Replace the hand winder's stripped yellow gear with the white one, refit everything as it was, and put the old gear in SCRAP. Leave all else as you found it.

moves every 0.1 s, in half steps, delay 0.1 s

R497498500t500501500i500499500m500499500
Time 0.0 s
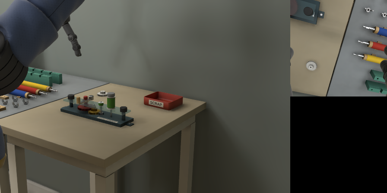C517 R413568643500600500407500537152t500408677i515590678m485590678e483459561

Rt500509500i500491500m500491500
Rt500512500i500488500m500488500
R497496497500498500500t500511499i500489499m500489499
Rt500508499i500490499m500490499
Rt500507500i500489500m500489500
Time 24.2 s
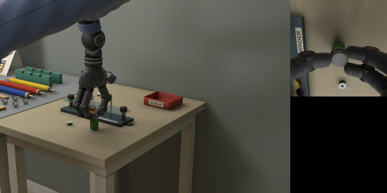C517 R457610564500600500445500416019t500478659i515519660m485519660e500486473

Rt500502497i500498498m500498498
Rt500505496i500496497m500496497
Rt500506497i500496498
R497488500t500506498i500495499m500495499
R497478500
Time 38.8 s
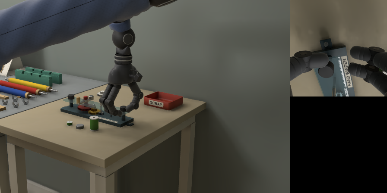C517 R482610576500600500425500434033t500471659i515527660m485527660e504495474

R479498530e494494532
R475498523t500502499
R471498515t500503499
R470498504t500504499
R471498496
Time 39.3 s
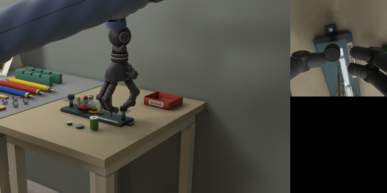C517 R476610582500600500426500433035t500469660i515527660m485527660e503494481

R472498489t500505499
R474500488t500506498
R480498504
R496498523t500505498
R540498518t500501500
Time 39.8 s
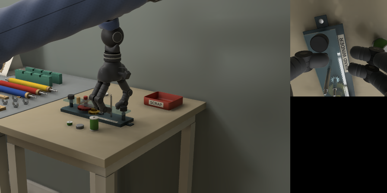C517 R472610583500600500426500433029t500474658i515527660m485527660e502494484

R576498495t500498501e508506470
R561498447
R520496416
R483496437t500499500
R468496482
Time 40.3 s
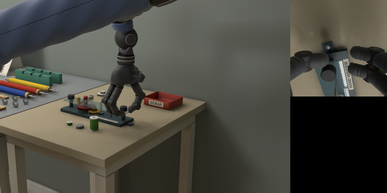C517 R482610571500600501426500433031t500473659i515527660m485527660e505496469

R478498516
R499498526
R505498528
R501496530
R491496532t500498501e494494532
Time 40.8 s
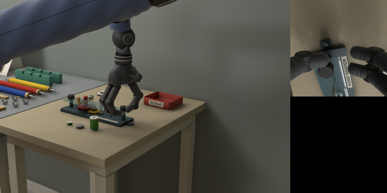C517 R482610576500600500425500434032t500472659i515527660m485527660e504495474

R482498530
R486498517
Rt500503499
R497498497
Rt500504499
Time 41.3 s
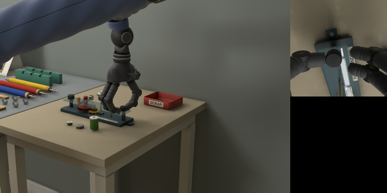C517 R480610580500600500426500433035t500469659i515527660m485527660e503494479

hold
R492498501t500505499
R482498506
R472500508t500505498
R469500502
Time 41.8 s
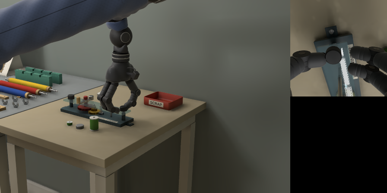C517 R477610582500600500426500433033t500470659i515527660m485527660e503494481

R470498492t500505498
R473498485
R478498492t500503499
R487498515
R512498526
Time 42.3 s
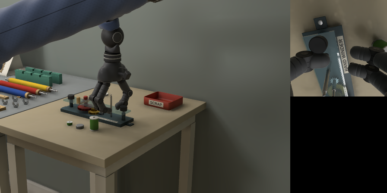C517 R472610582500600500426500433029t500475657i515527660m485527660e503494483

R559498514t500498501e504504493
R575498475t500497502e511508454
R546496429t500497501e515512418
R504496419e513512421
R473496458
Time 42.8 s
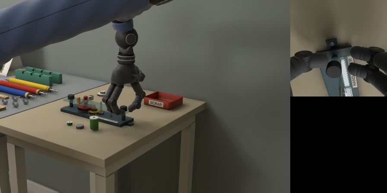C517 R483610573500600500426500433031t500472659i515527660m485527660e504495470

R469496499
R487498521
R505498525
R505498528
R495498530
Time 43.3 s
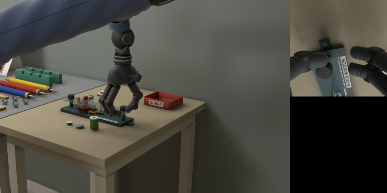C517 R482610575500600500425500434033t500471659i515527660m485527660e504495474

R485498529
R488498526i500499499m500499499
R500498518t500506498i500497499m500497499
R506498511t500508497i500495498m500495498
R506498505500504500500t500509497i500494498m500494498
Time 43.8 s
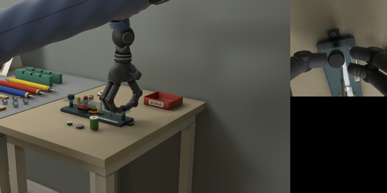C517 R481610582500600500426500433027t500474658i515524659m485524659e504495480

R500496503500508500500i500494498m500494498e499498502
R497496500501508498500t500505499
R496496499501506498500t500505499i500496499m500496499
R497498497500506500500t500505498i500496499m500496499
R497498497500520500500t500506498
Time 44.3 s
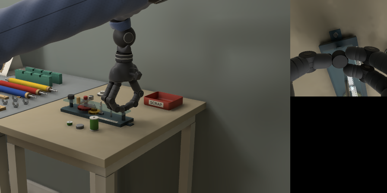C517 R482610582500600500422500438016t500480657i515519658m485518657e503494480

R496498499500548500500t500506498i500496500m500496500
R496498499500568500500t500507498i500495499e497496503
R497498497498576499500e492480503
R496496499498546499500t500508496
R496496499500484500500
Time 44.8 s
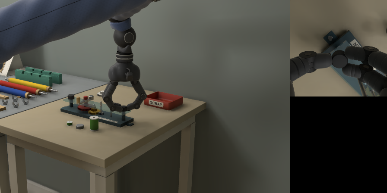C517 R482610582500600499402500483015t500479658i515518659m485517658e502493481

R496496499501434498500e496490499
R496496499501410498500
R496494499500404500500e493484502
R496496499500406500500t500508497i500494498m500496499e497496503
R496494499501406498500
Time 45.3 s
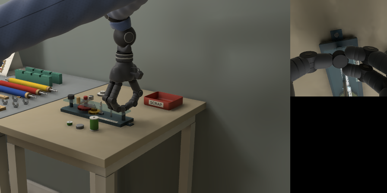C517 R482609582500600499439500420014t500481657i515518659m485517659e501489481

R496496499501404498500
R496496499500402500500
R496496499500400500500e493488505
R496498499500402500500
R496498499500408500500e494486500
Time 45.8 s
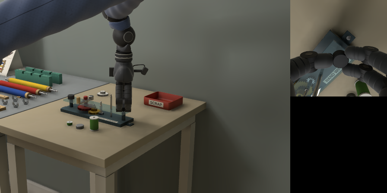C517 R481609582500600499525499403014t500481658i515519660m485517659e499486482

R498496499502424501500
R498490499501458498500
R498486499501486498500
R497482500
R497486500
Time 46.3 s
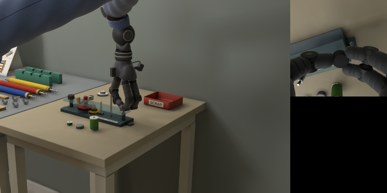C517 R481607582500600500558500418014t500481658i515519660m485517659e498483481

R497490500
Rt500506497
hold
hold
R497484500
R497472500
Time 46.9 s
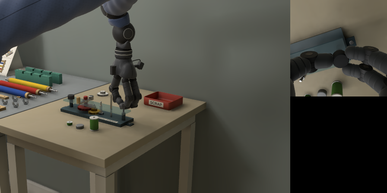C517 R481606582500600500557500418014t500481658i515519660m485517659e498482481

R497464503
R499468510e492486503
R505484528e492492525
R511504549e493504547
R518530571e497522571
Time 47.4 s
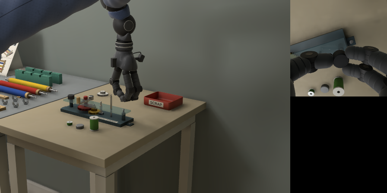C517 R482600586500600500558500418014t500481658i515519660m485517659e495479485

R523548583e498534585
R522560585e498542588
R520564578
R514558557e510560559
R508546536e519566533
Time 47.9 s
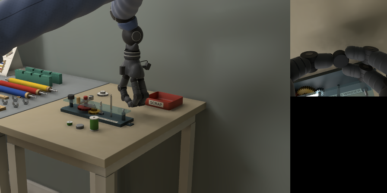C517 R489615607500600499557499418014t500481658i515519660m485517659e495490507

R503532515
R499520502
R497506500
R497500500
hold
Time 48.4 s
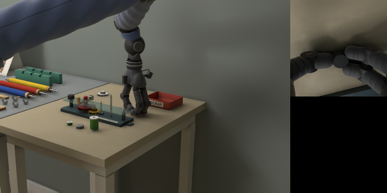C517 R490622610500600500557500418014t500481658i515519660m485517659e497496509

hold
Rt500503499i500496499m500497499
Rt500501500i500499500m500499500
Rt500499500i500501500m500502500
R497496500t500497500i500503500m500503500
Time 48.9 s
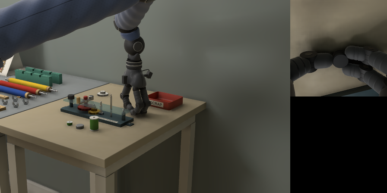C517 R490622610501600500557500418016t500480658i515519660m485517659e497496509

R498486499t500496499i500504500m500505500
R498472499t500501499i500500499m500501500
R496454499500502500500t500493500i500507500m500508500
R493440499500508500500t500486503i500515505m500516504
R486428498500528500500t500483510i500523517m500524516
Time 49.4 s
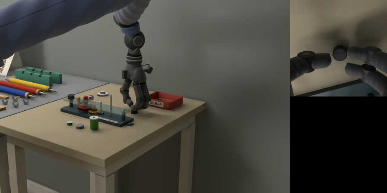C517 R489613610500600500555500417032t500472658i515527661m485526660e496492507

R479424497500552500500t500475518i500527517m500525517
R471432496499572502500t500479515m500516511e504500493
R466446497499584502500m500511505
R464458495499590502500i500503501
R463466494497592500500m500503501
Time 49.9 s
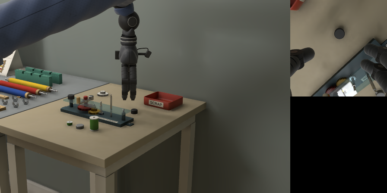C517 R483598609500600500492500400087t500444677i515554678m485554678e496490503

R463472497498590499500t500499499i500501500e500504503
R463478497500586500500e499504504
R466480494499584502500e500502503
R467484495499584502500e497496503
R466486497500584500500e490484505
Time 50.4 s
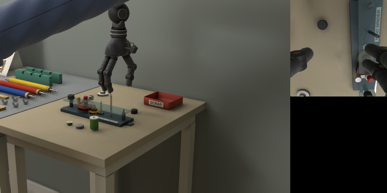C517 R474592608500600500422500437089t500444677i515555678m485555678e496489503

R466486497500584500500e486476504
R466486494499586502500e493488505
R463490494499588502500e503508505
R464494495500588500500e500506506
R467496495500586500500e490486505
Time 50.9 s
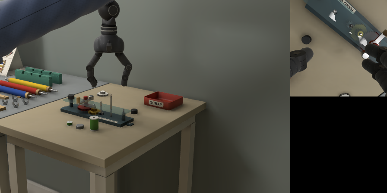C517 R465590607501600500401500513089t500444677i515555678m485555678e494486504

R467492495500584500500e492488503
R464494495499584502500e500506506
R464500495499586502500e506518508
R466500497500586500500e503512508
R467502495500584500500e493488505
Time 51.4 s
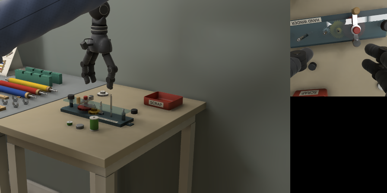C517 R457590606501600500440500580089t500444677i515555678m485555678e493485506

R466502494500582500500e493488505
R466504494500582500500e501506508
R466510494499584502500e506522511
R467514495499586502500e508526512
R466520497500586500500e510532516
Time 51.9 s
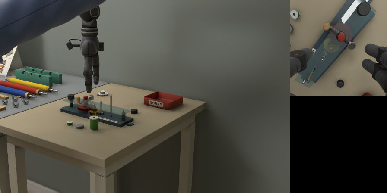C517 R448593605500600500514500599089t500444677i515555678m485555678e492486509

R467524495500580500500e509530514
R476526497500556500500e505518510
R486522498500530500500e500506506
R493510499500512500500e502502501
Re503502497
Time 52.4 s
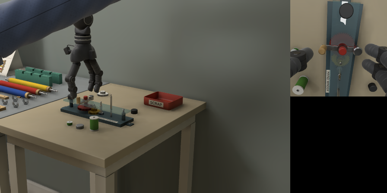C517 R443599604500600500555500584089t500444677i515555678m485555678e493489512

hold
hold
R497504500e500500500
R499512502e497492500
R499520502e493486502
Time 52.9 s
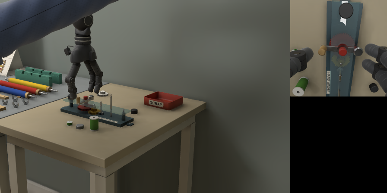C517 R444600604500600500555500584089t500444677i515555678m485555678e492488512

R497524500500498500500e497496503
R497524500e503510505
R498518499
R498508499
Rt500504500i500496500m500496500
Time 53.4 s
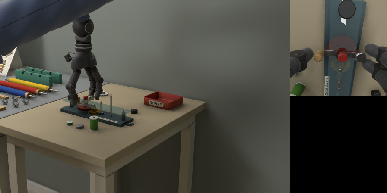C517 R444606604500600499554500584089t500444677i515555678m485555678e492488513

R497498500t500512495i500488495m500488495
Rt500512494i500488494m500488494
R497498500500502500500t500504501i500497501m500497501
Rt500512502i500493503m500493503
Rt500518501i500488502m500489502
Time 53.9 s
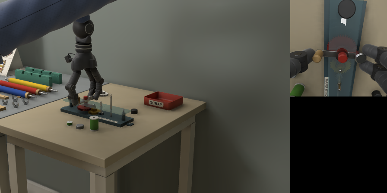C517 R444606604500600500555500584077t500450675i515550677m485549677e492488513

Rt500519498i500485499m500486499
Rt500521497i500482498m500483498
Rt500522496
R497496500t500527495i500476497m500478497
R497486500m500479497
R497476500
